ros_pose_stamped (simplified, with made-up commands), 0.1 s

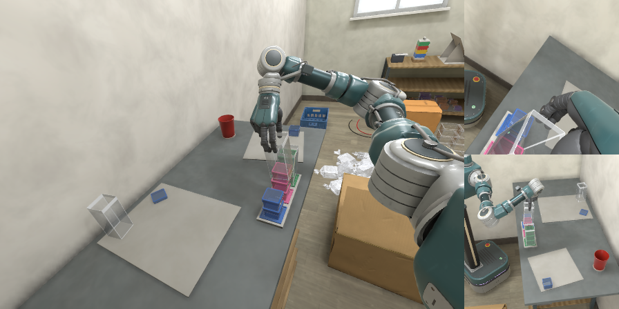R 195 -471 241, -15 -2 -99, 55 83 -10, 57, tips 16 11 124, 24 83 125, 6 83 125, -11 43 56, -22 42 51. Base. Camera 339 59 577, -2 -83 -56, -99 11 -13
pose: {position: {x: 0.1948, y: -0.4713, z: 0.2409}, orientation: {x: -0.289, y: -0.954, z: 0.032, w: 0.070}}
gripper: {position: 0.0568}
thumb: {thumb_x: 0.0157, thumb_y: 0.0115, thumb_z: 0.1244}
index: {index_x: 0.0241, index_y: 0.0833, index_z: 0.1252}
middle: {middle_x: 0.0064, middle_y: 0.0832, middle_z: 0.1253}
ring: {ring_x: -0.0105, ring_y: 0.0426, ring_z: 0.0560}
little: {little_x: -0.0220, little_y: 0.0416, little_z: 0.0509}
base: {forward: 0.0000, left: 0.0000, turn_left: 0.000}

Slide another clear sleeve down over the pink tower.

pose: {position: {x: 0.2001, y: -0.4720, z: 0.2270}, orientation: {x: -0.287, y: -0.955, z: 0.033, w: 0.068}}
gripper: {position: 0.0420}
thumb: {thumb_x: 0.0170, thumb_y: 0.0303, thumb_z: 0.1222}
index: {index_x: 0.0235, index_y: 0.0746, index_z: 0.1246}
middle: {middle_x: 0.0060, middle_y: 0.0735, middle_z: 0.1232}
ring: {ring_x: -0.0108, ring_y: 0.0428, ring_z: 0.0558}
little: {little_x: -0.0213, little_y: 0.0408, little_z: 0.0515}
